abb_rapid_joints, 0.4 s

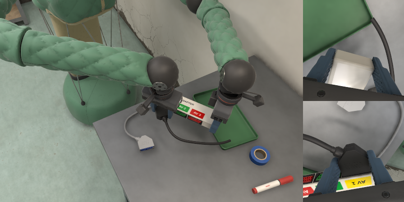R joints 106 33 -110 83 -67 79 110, 892 -152 116, -9 11 -99, -90 -43 3, 46. L joints 83 5 -66 47 73 -101 67, 1020 -35 103, -5 -7 -100, 47 -88 4, 61. Torso joints 557. Camera 1280 -487 827, -49 37 -79, 61 79 -1
T_ROB_R: MoveAbsJ [106.1,32.8,-110.4,82.7,-67.2,79.0,109.7], vmax, fine, tool0;
T_ROB_R: g_MoveTo 45.8;
T_ROB_L: MoveAbsJ [82.9,5.3,-66.2,47.3,73.4,-101.0,67.4], vmax, fine, tool0;
T_ROB_L: g_MoveTo 60.7;
Set_torso [556.7];

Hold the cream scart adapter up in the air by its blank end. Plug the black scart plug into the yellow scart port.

T_ROB_R: MoveAbsJ [105.9,32.9,-110.2,81.7,-67.2,79.6,107.6], vmax, fine, tool0;
T_ROB_R: g_MoveTo 32.8;
T_ROB_L: MoveAbsJ [82.9,5.5,-66.1,47.7,73.4,-100.8,65.9], vmax, fine, tool0;
T_ROB_L: g_MoveTo 47.0;
